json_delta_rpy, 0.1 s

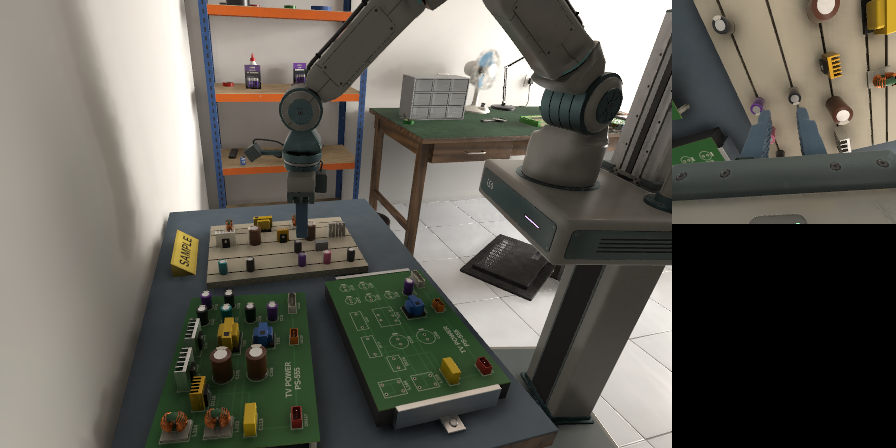R 610 110 78, 0 0 -100, -1 -100 0, 26. Camera 592 774 423, -6 -89 -45, -100 5 4

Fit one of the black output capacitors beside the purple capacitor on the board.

{"arm": {"position": {"x": 3.0, "y": -2.5, "z": -4.8}, "rotation": {"roll": 0.3, "pitch": -0.2, "yaw": 2.6}}}
